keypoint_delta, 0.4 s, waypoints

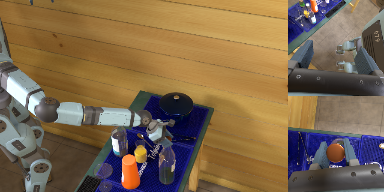R 78 1176 1060, 64 76 -8, -12 0 -99, 33. L -549 754 1666, 16 63 -76, -97 -2 -22, 94. Camera 1475, -2 65 76, 100 3 0

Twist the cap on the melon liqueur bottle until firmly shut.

R520507540484502396439502436 L502500499501500500501500500
